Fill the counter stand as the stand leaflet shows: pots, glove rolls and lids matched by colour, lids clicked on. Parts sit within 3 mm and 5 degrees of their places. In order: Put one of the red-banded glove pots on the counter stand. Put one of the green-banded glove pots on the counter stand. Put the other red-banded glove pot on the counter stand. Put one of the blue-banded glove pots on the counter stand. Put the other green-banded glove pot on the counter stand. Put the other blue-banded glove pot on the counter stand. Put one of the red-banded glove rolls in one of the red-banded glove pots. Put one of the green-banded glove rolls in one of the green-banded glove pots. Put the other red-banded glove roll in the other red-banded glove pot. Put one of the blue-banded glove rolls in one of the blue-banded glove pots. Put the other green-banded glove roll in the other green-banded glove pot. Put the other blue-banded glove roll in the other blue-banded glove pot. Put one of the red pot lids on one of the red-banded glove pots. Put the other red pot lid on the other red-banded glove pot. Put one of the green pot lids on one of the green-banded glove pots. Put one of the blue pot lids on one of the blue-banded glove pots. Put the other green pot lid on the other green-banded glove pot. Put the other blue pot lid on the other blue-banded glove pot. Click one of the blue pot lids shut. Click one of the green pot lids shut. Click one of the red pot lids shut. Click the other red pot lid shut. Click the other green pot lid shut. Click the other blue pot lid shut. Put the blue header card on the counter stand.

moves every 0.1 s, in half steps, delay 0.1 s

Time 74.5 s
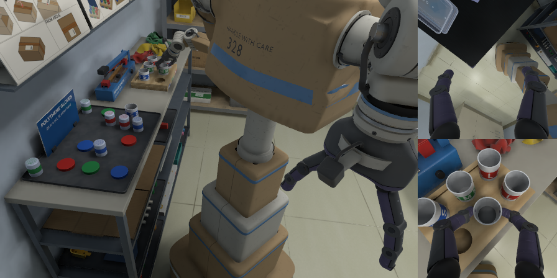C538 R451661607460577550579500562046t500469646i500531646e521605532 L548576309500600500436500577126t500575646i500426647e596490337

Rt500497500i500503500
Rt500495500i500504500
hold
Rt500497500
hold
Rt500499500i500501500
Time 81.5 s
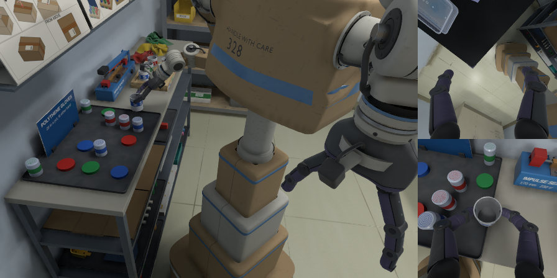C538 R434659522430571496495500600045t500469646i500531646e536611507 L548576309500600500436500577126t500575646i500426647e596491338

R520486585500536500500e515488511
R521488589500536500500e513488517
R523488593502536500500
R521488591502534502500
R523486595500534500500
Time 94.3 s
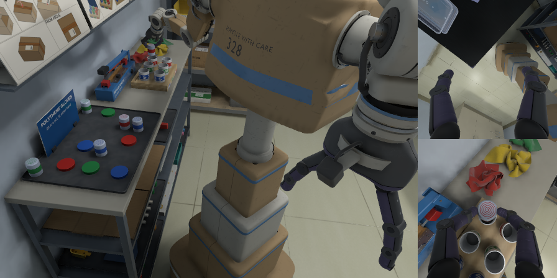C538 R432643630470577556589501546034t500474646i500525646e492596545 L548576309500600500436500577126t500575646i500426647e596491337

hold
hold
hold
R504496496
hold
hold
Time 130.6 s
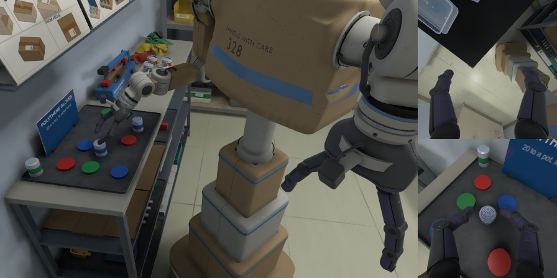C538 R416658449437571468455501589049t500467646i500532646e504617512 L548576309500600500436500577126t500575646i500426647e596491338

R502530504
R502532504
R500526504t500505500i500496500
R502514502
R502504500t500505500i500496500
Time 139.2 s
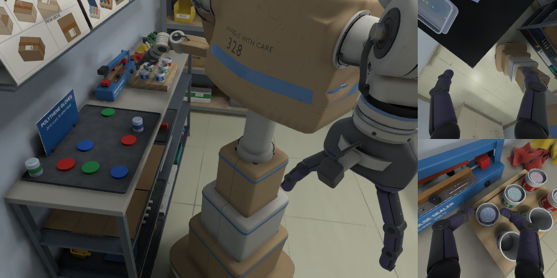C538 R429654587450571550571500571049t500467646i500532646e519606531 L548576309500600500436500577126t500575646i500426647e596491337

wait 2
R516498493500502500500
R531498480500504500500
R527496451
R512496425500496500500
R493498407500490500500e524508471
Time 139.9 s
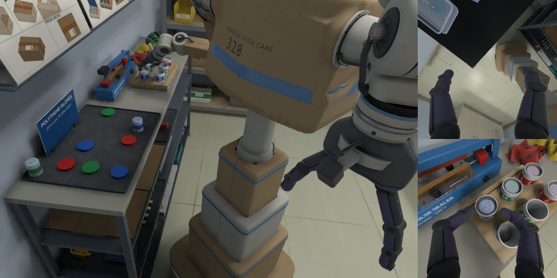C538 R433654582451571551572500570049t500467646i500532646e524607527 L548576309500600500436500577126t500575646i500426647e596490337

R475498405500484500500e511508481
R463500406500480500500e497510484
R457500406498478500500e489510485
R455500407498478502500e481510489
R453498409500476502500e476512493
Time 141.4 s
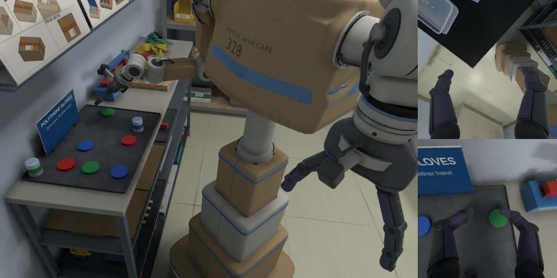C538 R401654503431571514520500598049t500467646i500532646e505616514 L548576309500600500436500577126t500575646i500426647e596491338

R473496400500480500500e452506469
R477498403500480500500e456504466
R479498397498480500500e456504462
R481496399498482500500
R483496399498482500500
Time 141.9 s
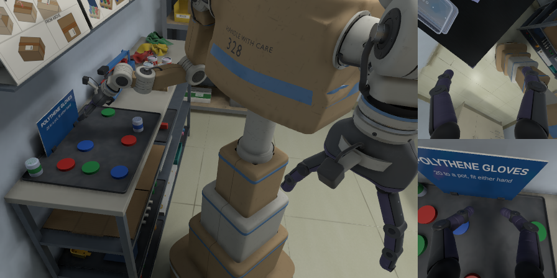C538 R393655474429571501501500600049t500467646i500532646e492618506 L548576309500600500436500577126t500575646i500426647e597491338

R483498399500484500500
R483498397500486500500
R483496397498486500500
R481496399498486500500e461484438
R475498403498488500500e457478434
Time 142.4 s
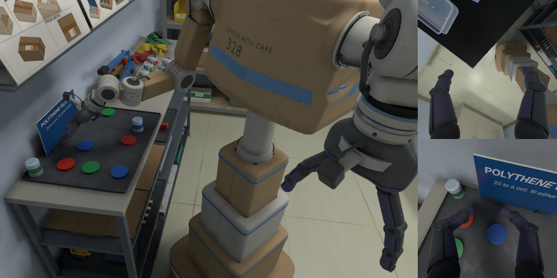C538 R388655445430571491487500599049t500467646i500532646e482617490 L548576309500600500436500577126t500575646i500426647e597491338

R461502408498492500500e454470421
R450508417e448460415
R447510443500500500500
R451510471500504500500
R466506492
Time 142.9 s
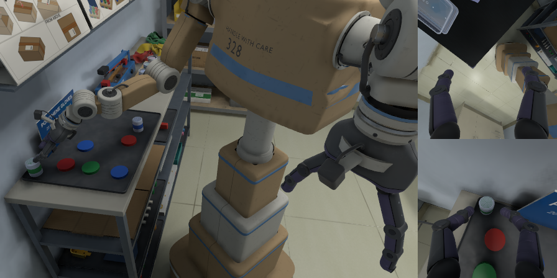C538 R376657421431571487482499598049t500467646i500532646e469607471 L548576309500600500436500577126t500575646i500426647e597490338

R484502503498502500500
hold
R500498504
hold
hold
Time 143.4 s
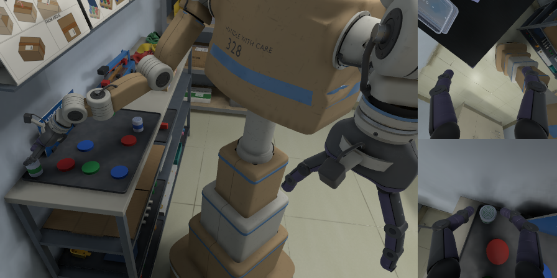C538 R371658420430571488484500599049t500467646i500532646e465603466 L548576309500600500436500577126t500575646i500426647e597490338

hold
hold
R502496506
hold
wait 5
R500514504
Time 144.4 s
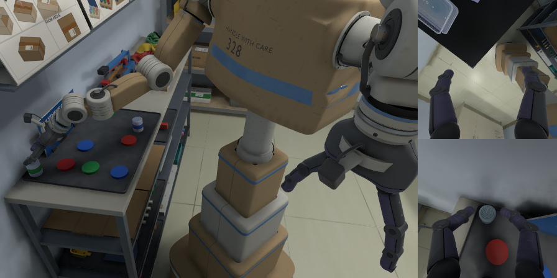C538 R371658420430571488484500599049t500467646i500532646e465603467 L548576309500600500436500577126t500575646i500426647e597490338

R500530504
R500532504
R502524504t500505500i500495500
R502512502
R502504502t500505500i500495500
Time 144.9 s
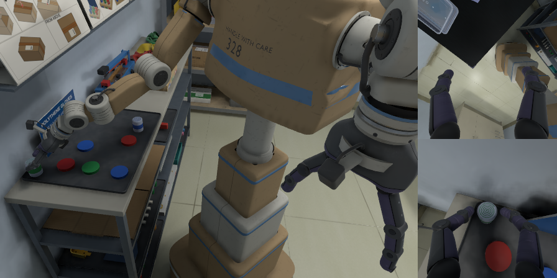C538 R370665421430571489484500599045t500469646i500530647e463601464 L548576309500600500436500577126t500575646i500426647e597490338

Rt500505500i500495500
Rt500505500i500495500
Rt500505500i500500501
Rt500503499i500494499
Rt500507497i500487496
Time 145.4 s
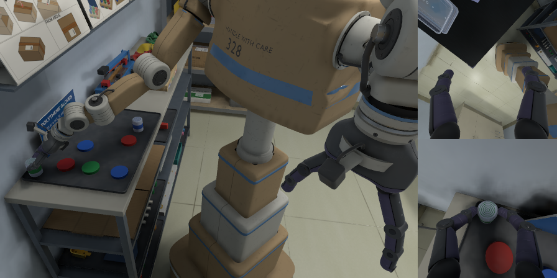C538 R370666420430571488484500599037t500474646i500527647e463601464 L548576309500600500436500577126t500575646i500426647e597490338

Rt500510497i500481494
Rt500510497
Rt500511497
R504494504
R514488505
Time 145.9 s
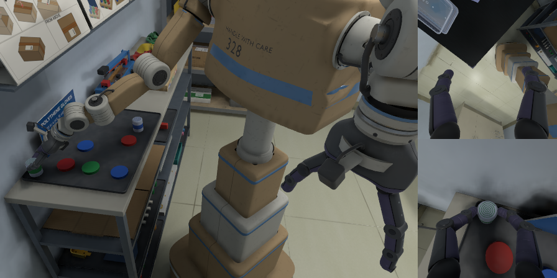C538 R370666420430571488484500599034t500474646i500525646e463601464 L548576309500600500436500577126t500575646i500426647e597490338

R528480509500498500500
R543468522
R552462541500498500500e545546560
R555464565500502500500e544544574
R552470585500506500500e544536576
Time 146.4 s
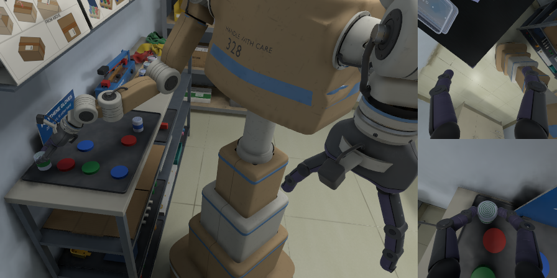C538 R380659427431571487482500598034t500474646i500525646e474613478 L548576309500600501436500577126t500575646i500426647e597491338

R543478596500510500500e540526574
R533484600500512500500e532516568
R527486604500514500500e531510566
R522488605500518500500e529506562
R520490605500518500500e527502556
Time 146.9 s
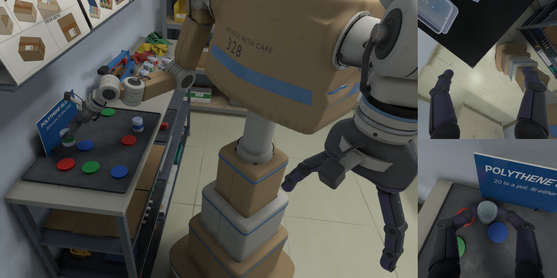C538 R390654453430571494492501600034t500474646i500525646e485617498 L548576309500600500436500577126t500575646i500426647e597490338

R522490605502520500500
R522490607502522500500
R522490605500522500500
R524490607500522500500e530494548
R526490606502522500500e530490548
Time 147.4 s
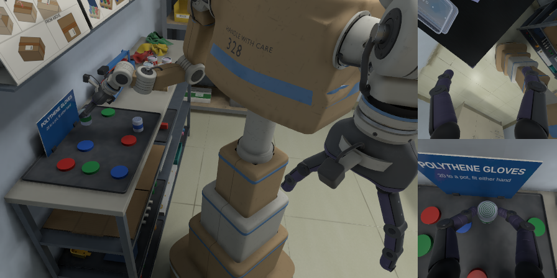C538 R396652479430571506509501600034t500474646i500525646e493617509 L548576309500600500436500577126t500575646i500426647e597491338

R529490604502524500500e530490540
R529490602500524500500e530490534
R533490602500526500500e534490530
R535490600502526500500e535488526
R539490600502526500500e537488522
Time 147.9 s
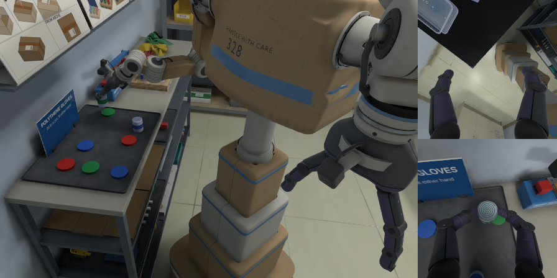C538 R405649510434571523533501594034t500474646i500525646e505614521 L548576309500600500436500577126t500575646i500426647e596490337

R541490598500526500500e537490518
R543492598500528500500
R543492596502528502500
R545490597502526500500
R547490597500526500500e536496492
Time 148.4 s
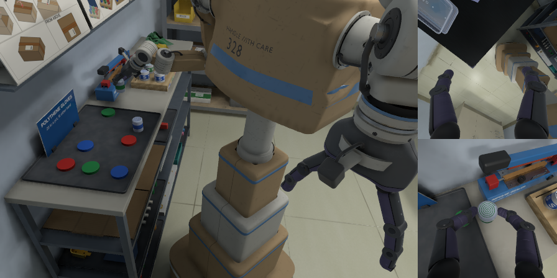C538 R416647534440571537554501584034t500474646i500525646e515612523 L548576309500600500436500577126t500575646i500426647e596491338

R549490595500526500500e531498488
R551490597502526500500
R549490595502526500500
R549488595500524500500
R549488595500524500500e491510476
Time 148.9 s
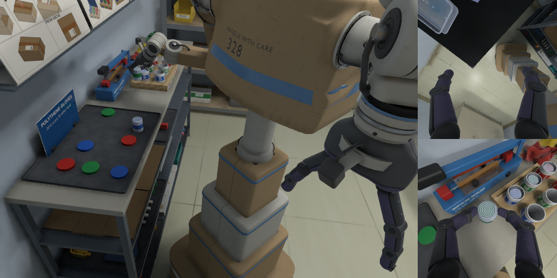C538 R430644563453571552574500567034t500474646i500525646e522614514 L548576309500600500436500577126t500575646i500426647e596491338

R551490597502524500500e488504493
R551488599502522500500e478506499
R547490595500520500500e472504507
R547490599500518500500e471500520
R543492596500516500500
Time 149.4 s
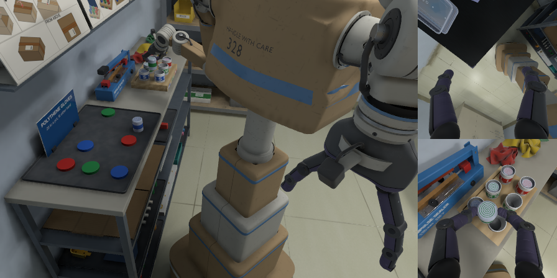C538 R442643587463571560585500552034t500474646i500525646e516616512 L548576309500600500436500577126t500575646i500426647e596491337

R536496580502514500500
R525500559502510500500
R516500537
R509502519
R506502506
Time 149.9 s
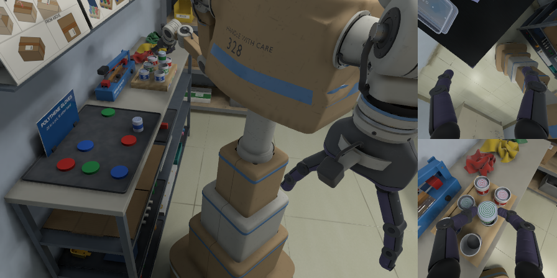C538 R450643606469571563590500543034t500474646i500525646e511614519 L548576309500600500436500577126t500575646i500426647e596491337

hold
hold
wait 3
R502498498
hold
hold
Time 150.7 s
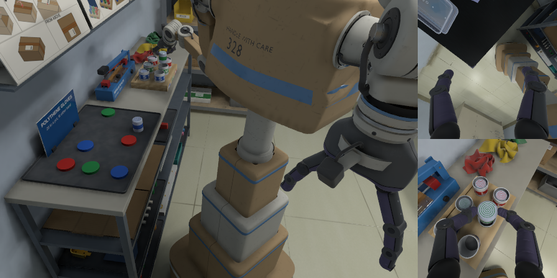C538 R451643606470571564590500543034t500474646i500525646e512614519 L548576309500600500436500577126t500575646i500426647e596491337

hold
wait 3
R502512502
R502526504
R502538502
R502546502e512498503
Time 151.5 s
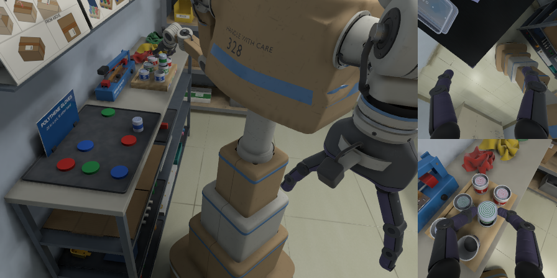C538 R451647607470571564590500543034t500474646i500525646e512614519 L548576309500600500436500577126t500575646i500426647e596491337

R504542500e510498503
R504530500e504498498
R502516500
hold
hold
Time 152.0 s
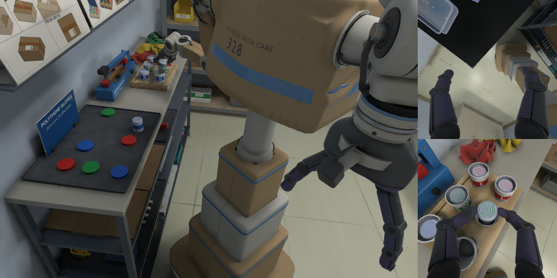C538 R451656607470571564590500543034t500474646i500525646e514614519 L548576309500600500436500577126t500575646i500426647e596490337

hold
Rt500506499i500491498
Rt500501500i500499500
Rt500498500i500502500
Rt500496500i500504500
Rt500494500i500506500
Rt500494500i500506500
Rt500497500i500504500
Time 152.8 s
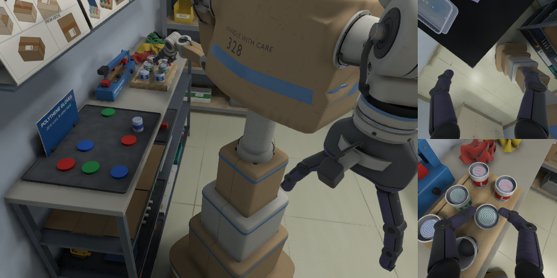C538 R451656607470571564590500543046t500468646i500531647e514614519 L548576309500600500436500577126t500575646i500426647e596490337

hold
R502496500
R502494500
R502490500
R502488502
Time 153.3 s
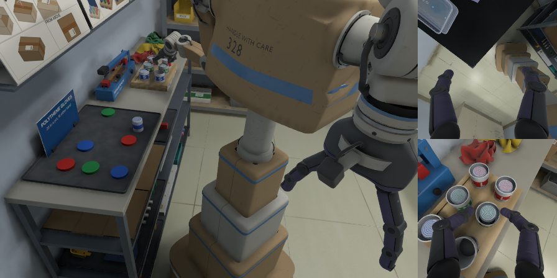C538 R451655607469571564590500543049t500467646i500533647e514614519 L548576309500600500436500577126t500575646i500426647e596490337

R502490502
R502492500
hold
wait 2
Rt500512500i500488500
hold
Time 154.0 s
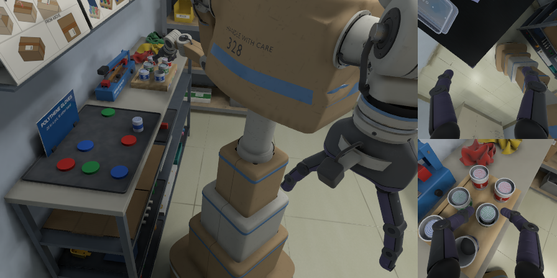C538 R451654607470571564590500543049t500467646i500533647e514614519 L548576309500600500436500577126t500575646i500426647e596490337

Rt500513500i500488500
Rt500513500i500487500
Rt500502499i500498499
Rt500505498i500492497
Rt500504500i500494500
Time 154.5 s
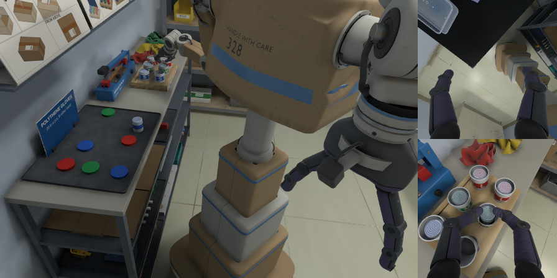C538 R451654607470571564590500543017t500484646i500517646e514614519 L548576309500600500436500577126t500575646i500426647e596490337

Rt500504501i500497501
Rt500503501i500498501
Rt500502499i500497499
R502502506t500507497i500490496
R501512512t500502499i500497499
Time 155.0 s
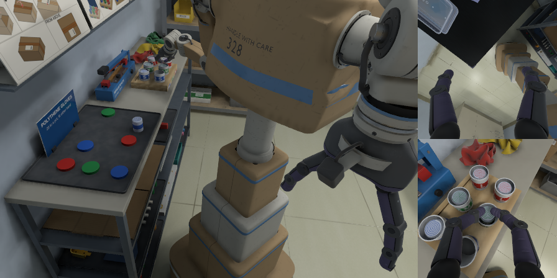C538 R451654607470571564590500543006t500489646i500512646e514614520 L548576309500600500436500577126t500575646i500426647e596490337

R501516512t500505499i500494498
R502514508t500496502i500504502
R504508502
hold
hold
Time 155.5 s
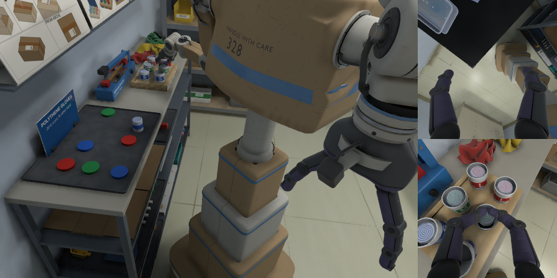C538 R451658609469571564590500543003t500490646i500509646e513613520 L548576309500600500436500577126t500575646i500426647e596490337

hold
hold
R500500502
R500502502
R502502500
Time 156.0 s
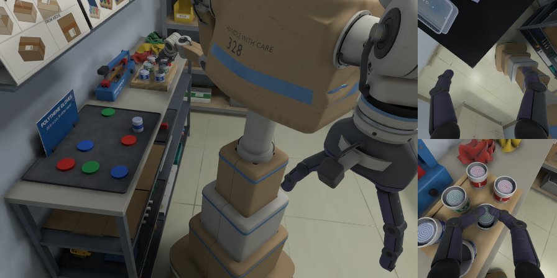C538 R451658609469571564590500543005t500489646i500511646e513613520 L548576309500600500436500577126t500575646i500426647e596490337

hold
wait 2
R502502498
R502502496
hold
R502502498
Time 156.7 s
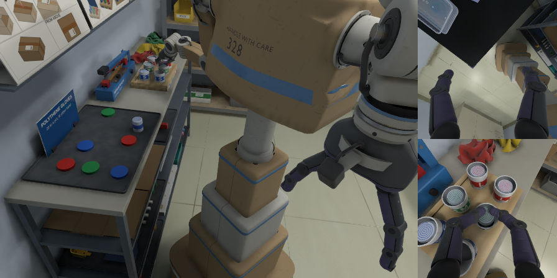C538 R451658608469571564590500543005t500489646i500511646e513614520 L548576309500600500436500577126t500575646i500426647e596490337

R502500498t500498500
R502496500t500498501
R500492500
R500484502
R502480502t500501500
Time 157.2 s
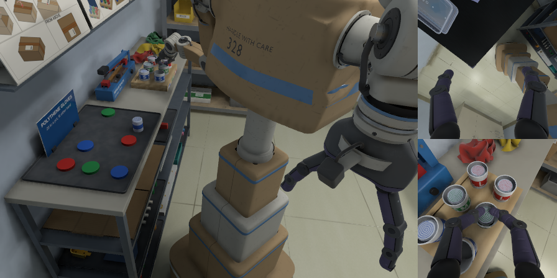C538 R451657608469571564590500543007t500487647i500511646e513614520 L548576309500600500436500577126t500575646i500426647e596490337

R502486500
R502492500t500501499
hold
hold
hold
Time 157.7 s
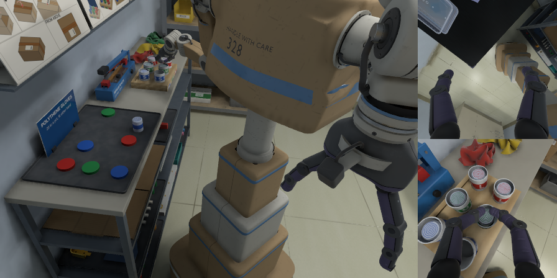C538 R451654608470571564590500543006t500488646i500511646e513614520 L548576309500600500436500577126t500575646i500426647e596490337

Re506498506
Re519490519
Re528482530
R502498502e530476536
R500496496t500490500i500510500e527478527
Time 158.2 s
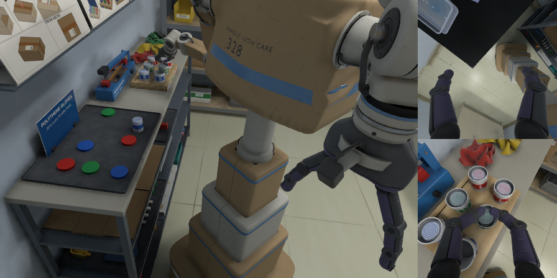C538 R451654608470571564590500543006t500488646i500511646e517612523 L548576309500600500436500577126t500575646i500426647e596491337

R501486482t500479500i500521500e522490507
R500478462500498500500i500520500
R497480436500494500500
R494488416498490500500
R493494400498488500500e540504460
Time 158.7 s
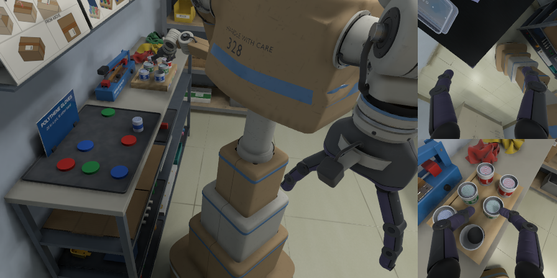C538 R450651597468571563589500546047t500468646i500531646e524610523 L548576309500600500436500577126t500575646i500426647e596491337

R494498396500488500500e546496468
R494500396500486500500e547486482
R494504396500484500500e541486486
R494504394500480500500
R496504394500478500500
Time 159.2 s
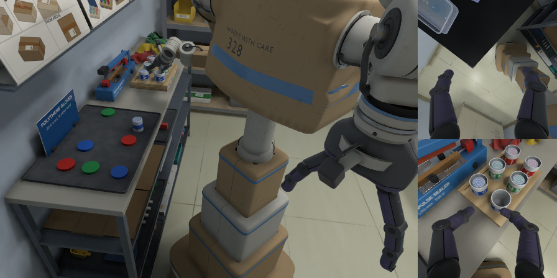C538 R448651568460571558582500557048t500467646i500532646e535608516 L548576309500600500436500577126t500575646i500426647e596490337

R494504396500478500500
R491504397500476500500e512502469
R494504396500472500500e516492497
R495504398500470500500e513488517
R493504398498466500500e509488526
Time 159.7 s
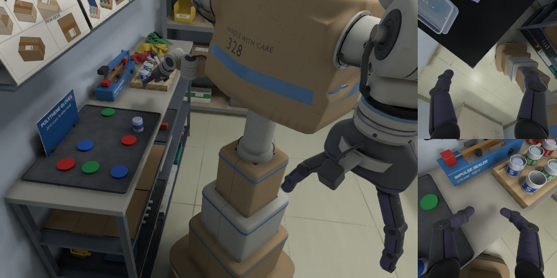C538 R446652538447571547566500575048t500467646i500532646e540608508 L548576309500600500436500577126t500575646i500426647e596490337

R493504400498464500500e509490517
R493504405500462500500e512492505
R495504412500462500500e512492503
R495502414498462500500e508492508
R494504418498462500500e501494516
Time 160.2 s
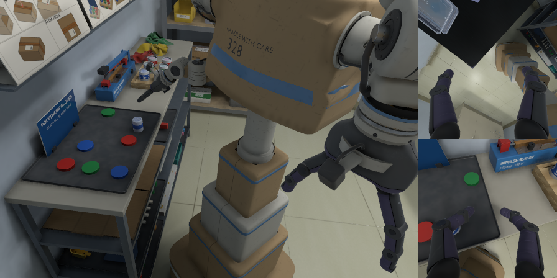C538 R444654510434571526537500593048t500467646i500532646e543606510 L548576309500600500436500577126t500575646i500426647e596491337

R494506422498462500500e495496520
R494508428498466500500e491498522
R495512440498472500500
R496514456498478500500
R497512478498488500500
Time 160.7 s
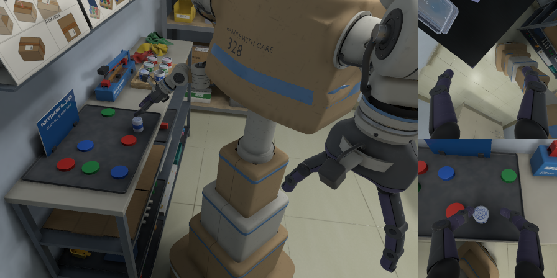C538 R442656490430571505507500600048t500467646i500532646e542605514 L548576309500600500436500577126t500575646i500426647e596490337

R500508492498494500500
hold
R500498502500500500500
R500498504
hold
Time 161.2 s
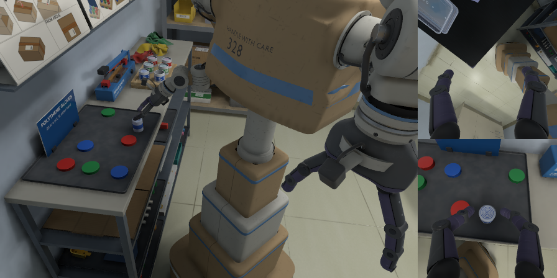C538 R442658488430571502503500600048t500467646i500532646e541605515 L548576309500600500436500577126t500575646i500426647e596491337

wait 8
R500498504
hold
hold
hold
R498516502
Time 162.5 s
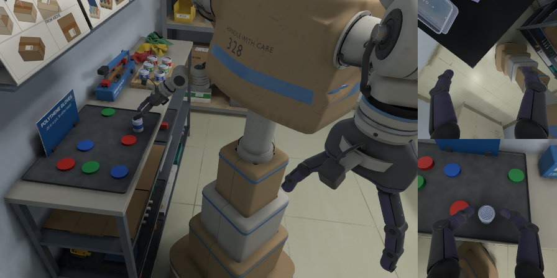C538 R442658488430571502503500600048t500467646i500532646e540605516 L548576309500600500436500577126t500575646i500426647e596491337

R498532502
R500532502
R500524502t500505500i500495500
R502514502
R502506502
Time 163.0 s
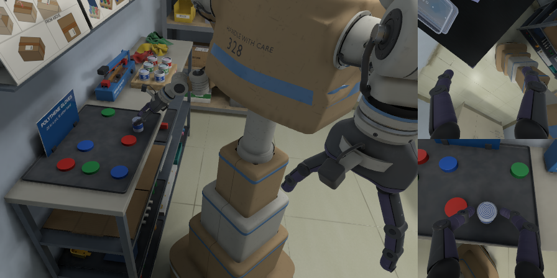C538 R441665488430571502503500600042t500471646i500529646e539606516 L548576309500600500436500577126t500575646i500426647e596491337

Rt500505500i500495500
Ri500496500
Rt500501500i500496500
Rt500502499i500496499
Rt500507498i500490497
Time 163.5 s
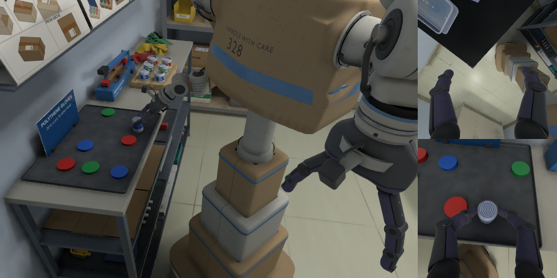C538 R441666488430571502503500600037t500473646i500527647e538606517 L548576309500600500436500577126t500575646i500426647e596491337

Rt500512497i500484495
hold
Rt500512497i500484496
R500498504t500511497
R501494514500504500500i500484495
R502490530500512500500i500483495
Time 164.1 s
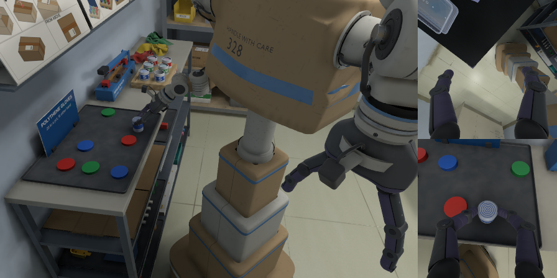C538 R441666488430571502503500600034t500475646i500526646e538606517 L548576309500600500436500577126t500575646i500426647e596491337

R499486550500520500500
R495482566500526500500
R490478582500530500500
R483474595500534502500
R479474603500534500500
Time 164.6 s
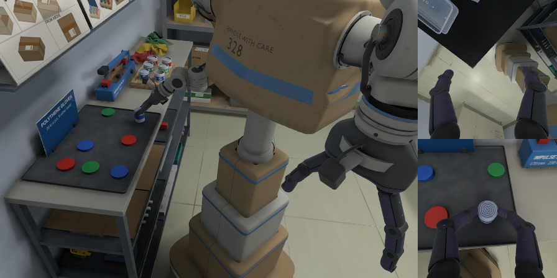C538 R440661506432571518526500597034t500475646i500526646e539605518 L548576309500600500436500577126t500575646i500426647e596491337

R477474601500530500500e474502533
R480472605500530500500e474494543
R489472604500528500500e482484545
R498472606502526500500e491474550
R508472605502526500500e499466550
